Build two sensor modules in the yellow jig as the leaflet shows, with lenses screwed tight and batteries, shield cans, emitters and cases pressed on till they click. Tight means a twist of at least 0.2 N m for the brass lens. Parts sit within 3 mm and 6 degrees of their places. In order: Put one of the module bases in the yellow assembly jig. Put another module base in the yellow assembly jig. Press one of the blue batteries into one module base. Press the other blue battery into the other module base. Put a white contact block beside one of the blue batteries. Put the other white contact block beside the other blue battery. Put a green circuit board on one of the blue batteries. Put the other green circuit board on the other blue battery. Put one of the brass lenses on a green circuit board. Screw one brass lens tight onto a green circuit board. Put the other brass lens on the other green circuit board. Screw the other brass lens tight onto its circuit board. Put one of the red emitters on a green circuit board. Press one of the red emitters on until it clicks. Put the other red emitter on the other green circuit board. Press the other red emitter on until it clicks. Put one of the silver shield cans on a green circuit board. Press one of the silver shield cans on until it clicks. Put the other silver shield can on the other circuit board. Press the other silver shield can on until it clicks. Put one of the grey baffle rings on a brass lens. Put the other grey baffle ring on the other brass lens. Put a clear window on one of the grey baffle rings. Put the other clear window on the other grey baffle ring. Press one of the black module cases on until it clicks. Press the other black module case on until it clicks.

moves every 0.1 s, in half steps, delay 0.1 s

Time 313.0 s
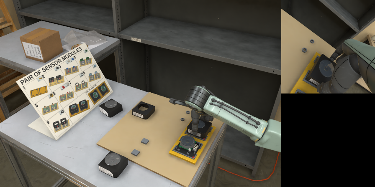C535 R554690463499600501554500584049t519511648i517604649m508554576r487551567e616649396

R504524501
hold
R504518501
R504512501
R504508501
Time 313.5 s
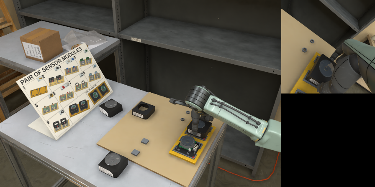C535 R554690463499600500553500585049t519511648i517604649m508554576r487551567e616649396

R504502501
hold
hold
R504500501t502527497i504472498
Rt500501500i500500501
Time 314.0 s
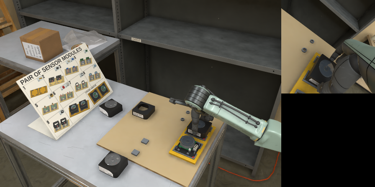C535 R554690463500600500553500585049t519511649i517604649m508554576r487551567e616649396

R504498501t499500500i500501500
Rt499500500
Rt500501500i500500499
R502496500t500501500i500501500
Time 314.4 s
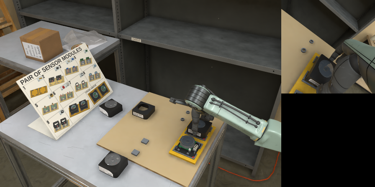C535 R554689463500600500554500584054t520507649i518606649m508554576r487551567e617649396

R502490500t500497500i500505500m500500501r500500501
R500482500t499493499i501508500m500499506r500498506
R499472502t499490500i501508501m500498509
R499470502t500494500m500498509r500499506
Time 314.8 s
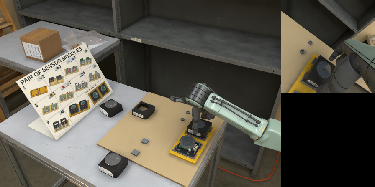C535 R554685463500600500554500584064t519501648i518615649m508552581r487549572e616649396

R491480504t500499501i501500501m500500507r500499506
R478492511502500501500i501497500m500501505r500499506
R457498525503500505500t500502500i501497500
R437500538504500509500i500497500
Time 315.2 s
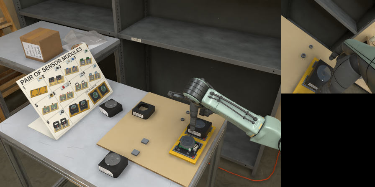C535 R551683465499600501554500584065t519499649i519614650m508552589r487548578e614648398

R425500547507500511500
R417500549507500511500i500499500
R415500549507500513500
R418498551507500513500
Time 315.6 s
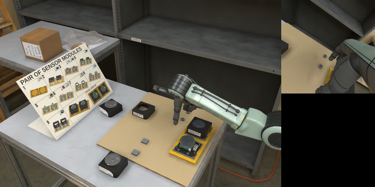C535 R534683476492600505554500584063t519500649i519611650m508552589r487548579e602644404

R418498551509500512500
R417500549509498512500
R417500549507498513500
R418500551507500513500
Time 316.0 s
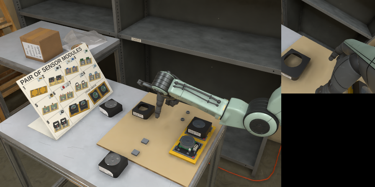C535 R513683489483598511553500585063t519500649i519612650m508552589r487548579e585634413

R423506548507500513500
R432512541507500513500
R448514531506500509500
R466514521504500507500
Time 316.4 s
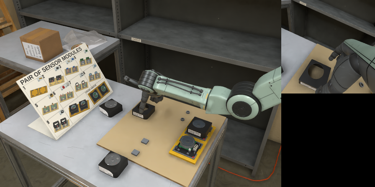C535 R498685498476596516554500584063t519500649i519612650m508552589r487548579e574622420

R482510511
hold
hold
hold
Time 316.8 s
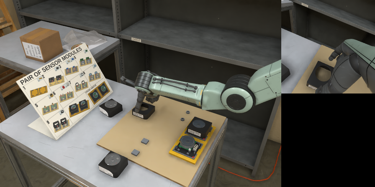C535 R495686500474595516554500584063t519500649i519612650m508552589r487548579e572620421

R500504500
R500506500
R500506500
R500508500500498500500
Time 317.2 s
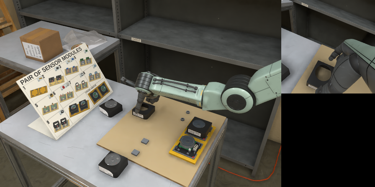C535 R495687500474595516554500584063t519500649i519612650m508552589r487548579e572620421

R500514500
R500520500
R500518500
R500516498
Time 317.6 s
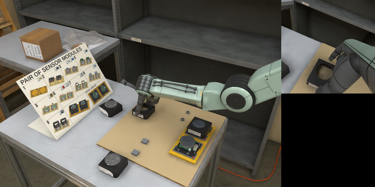C535 R495691500474595516553500585063t519500649i519612650m508552589r487548579e571619422

R501516498
R500514500
R500508500
R500502500
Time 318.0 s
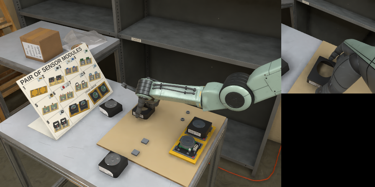C535 R495694499474595516553500585063t519500649i519612650m508552589r487548579e570618422

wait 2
Rt500502500i500499500
Rt500506500i500496500
Ri500496500
Rt500505500i500496500
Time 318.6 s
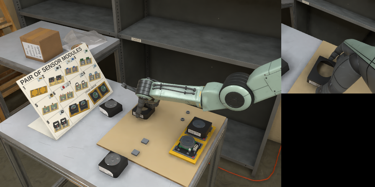C535 R495694499474595516553500585058t519504649i519609650m508552589r487548579e570618422

Rt500505500i500496500
Rt500505500i500496500
Rt500501500i500500499
Rt501511500i501489500m500500499r500500499
Rt501524499i502476499m500500496r500500496
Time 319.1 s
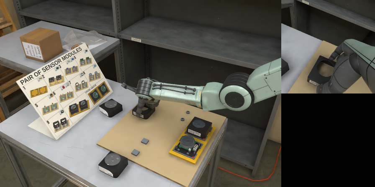C535 R495694499474595516553500585053t519508648i519606649m508552589r487548579e570618422

Rt502533496i503467497
Rt502533496m500500496r500500496
Rt502535495i503466496m500500496r500500497
Rm500500496r500500497
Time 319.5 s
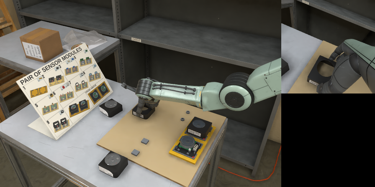C535 R495694499474595516553500585050t520510649i520604650m508553584r487548575e570618422

Rm500500496r500501497
hold
Rm500500496r500501497
R500498500
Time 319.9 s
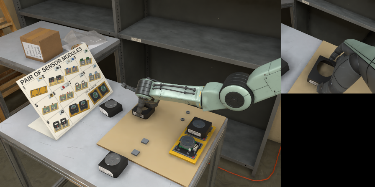C535 R495694499474595516553500585049t519510649i519604650m508553580r487549571e570618422

R500490500m500501497r500501497
R502480500
R508464490
R516452480r500501499
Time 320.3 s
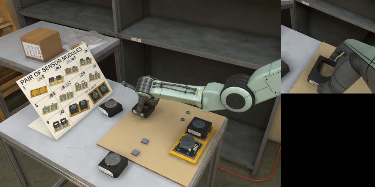C535 R495691499474595516553500585050t519510649i519604650m508554576r487550568e571619422

R524454465
R536464452
R542474444
R547484433
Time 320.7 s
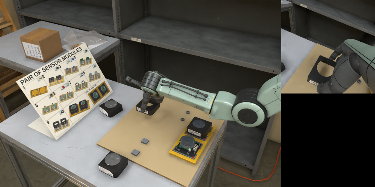C535 R502681491473595516553500585050t519510649i519604650m508554576r487551567e580629415

R557492422
R562498415
R564500415500502498500
R564502415
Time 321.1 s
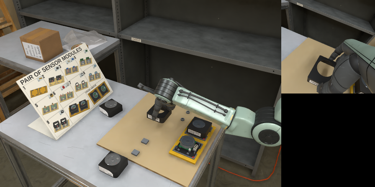C535 R514679473473595517553500585050t519510649i519604650m508554576r487551567e593640404

R562504415
R562504415
R562502417
R563502419
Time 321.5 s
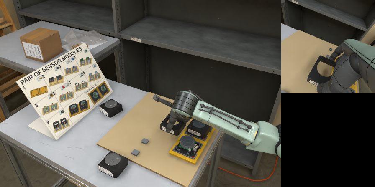C535 R528680454474595517554500584050t519510649i519604650m508554576r487551567e608647395

R558502424
R544502442
R528504462
R512510481
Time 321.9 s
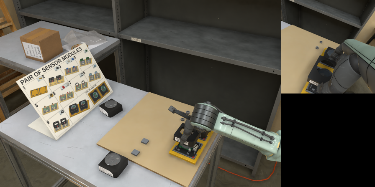C535 R539680440474595517554500584050t519510649i519604650m508554576r487551567e621650389

R502512493
R500510500
hold
hold
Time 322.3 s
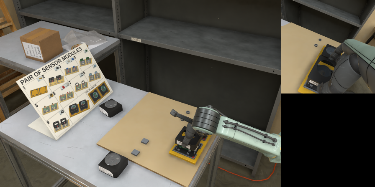C535 R539682438474595517554500584050t519510649i519604650m508554576r487551567e624651388

hold
R500504498
R498508499
R498510499
R500510500
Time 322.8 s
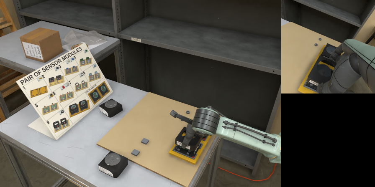C535 R539683438474595516554500584050t519510649i519604650m508554576r487551567e623651388

R502514500
R500518500
R500518500
R500514500
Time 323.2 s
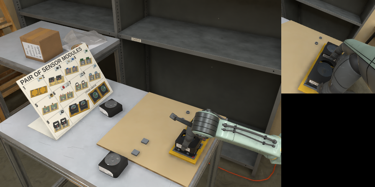C535 R539686438474595516554500584050t519510649i519604650m508554576r487551567e624651388

R500512500
R500510500
R500510500
R500508500
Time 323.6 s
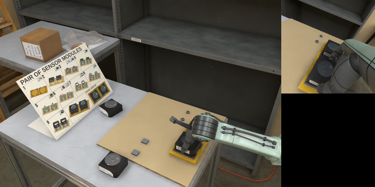C535 R539689438474595516554500584050t519510649i519604650m508554576r487551567e625651388

R500506500
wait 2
R500508500t503548489i505452490
R500510500t504551487i506448488
R500514500t504552487i506447488
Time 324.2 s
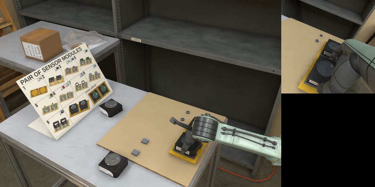C535 R539690438474595516554500584050t520510649i519604650m508554576r487551567e625651388

R500518500i507447487
R502522501
R500522502
R499522502i504447488
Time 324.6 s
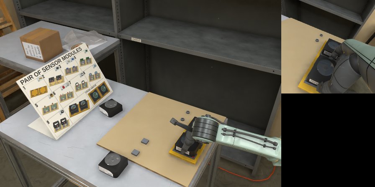C535 R540690438473595517554500584049t522512649i522605650m508554576r487551567e625651388

R499524502
hold
R500522502
R500518502
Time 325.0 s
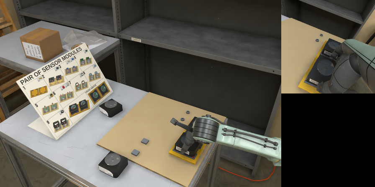C535 R539690438473595517553500585048t521512649i520606649m508554576r487551567e625651388

R500512502
R500506502
R500502502
R500502502
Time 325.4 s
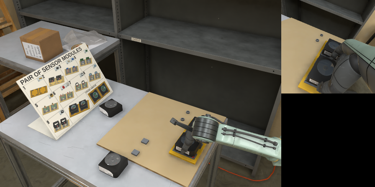C535 R539690438474595516553500585049t521512649i519606649m508554576r487551567e625651388

hold
hold
R502502501t501527497i503472498
R503500503t499500500i500499500
Rt500499500i500501500
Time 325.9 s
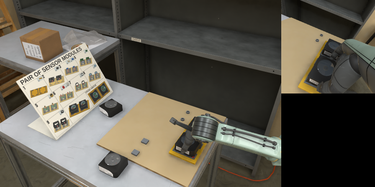C535 R539690438474595516553500585049t520511649i519605649m508554576r487551567e625651388

R501498504
R500498502i500501500
R500496500t501501500i500502500
R500490500t501498500i500505500m500500501r500500501
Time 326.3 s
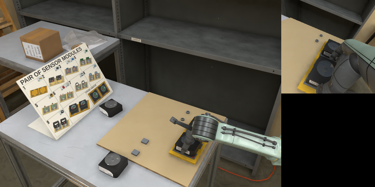C535 R540690438474595516554500584054t520508649i519607649m508554576r487551567e625651388

R500480502t500493499i500507500m500499506r500498506
R503464505500496500500t499489499i500508500m500500507
R507450511500492498500t499493500i500504501m500500507r500499506
R513442521497484497500t499498501m500500507r500499506
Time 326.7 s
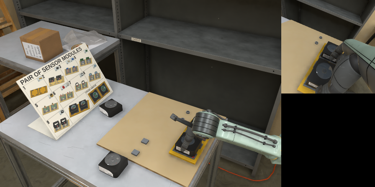C535 R540684439474595516552500586066t520499648i519616649m508553582r487549573e625651388

R520438530494474493500t500502501i501498501m500499506r500499506
R524438538494470491500i500497500
R524440539496468493500i500497500
R522450540496468493500i500497500r500500501
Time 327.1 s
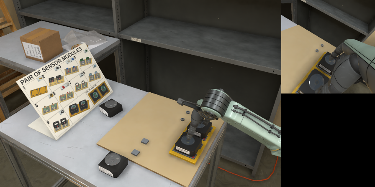C535 R544672445476597508537502593065t519500649i519614650m508552589r487548579e626651389

R524462538498468490500
R524478538498468490500
R522492538498468490500
R522498538498468490500
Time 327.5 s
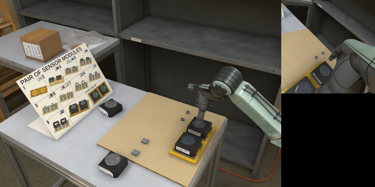C535 R549663453482598499512503599063t520500649i519612650m508552589r487548580e627651391

R524500538500468492500
R524500538500468492500
R524500538500468490500
R524500538502468489500
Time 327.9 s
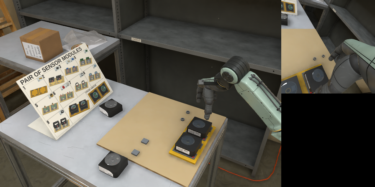C535 R555663461490599494487505599063t520500649i519612650m508552589r487548580e628651392

R522500538502468491500
R521500536502470491500
R522500532502472491500
R516500523502478493500
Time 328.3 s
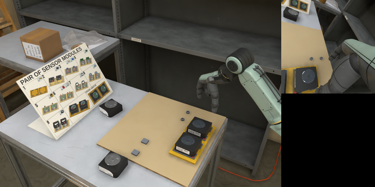C535 R560663469499600493464506593063t520500649i519612650m508552589r487548580e627651396

R508498515501488498500
R503498505502496500500
hold
hold
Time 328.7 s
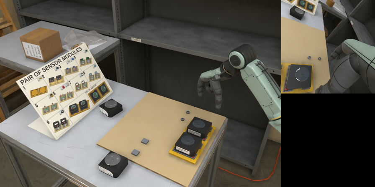C535 R563663473503600494453507588063t520500649i519612650m508552589r487548580e627650397

hold
hold
hold
hold
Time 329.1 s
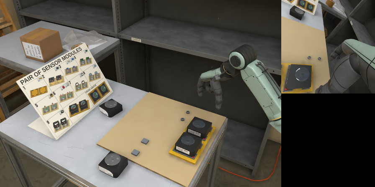C535 R563663473503600494454506588063t520500649i519612650m508552589r487548580e627650397

hold
hold
hold
hold
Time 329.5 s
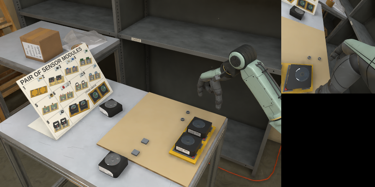C535 R563663473503600494454506588063t520500649i519612650m508552589r487548580e627650397

done
